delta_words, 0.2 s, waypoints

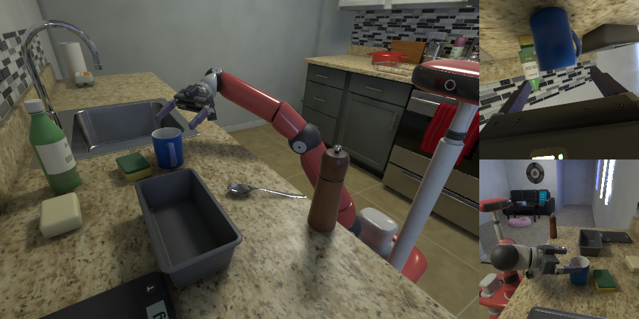R -178 252 663, -45 32 -83, 88 1 -47, 110. Camera 1279, 0 49 87, 100 0 0

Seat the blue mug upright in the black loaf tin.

R left 10 down 2 near 6 tipnear 5 ccw 3 tipleft 1
